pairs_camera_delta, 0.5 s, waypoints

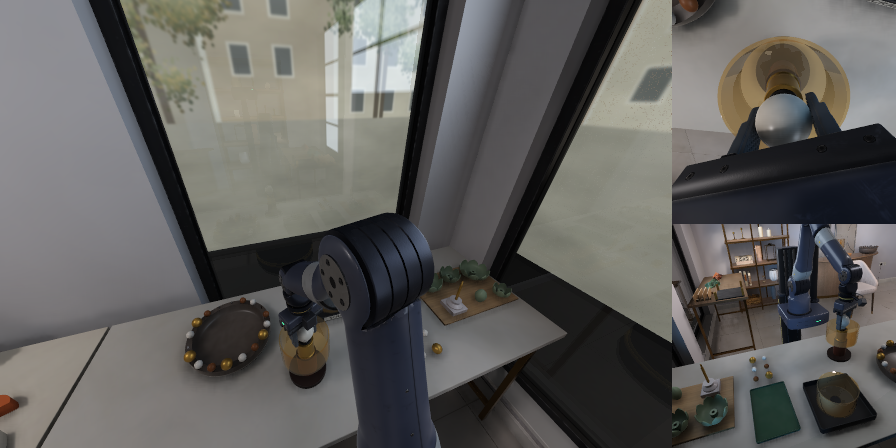R -91 320 647, 1 87 50, 72 -35 59, 54. Base. Camera 775, 0 -87 -50

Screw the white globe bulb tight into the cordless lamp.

position x=+1 y=+0 z=+0 rotation rx=+0.5 ry=-2.0 rz=-1.2 grip=+15 | base forward=+0 left=+0 turn_left=+0.0
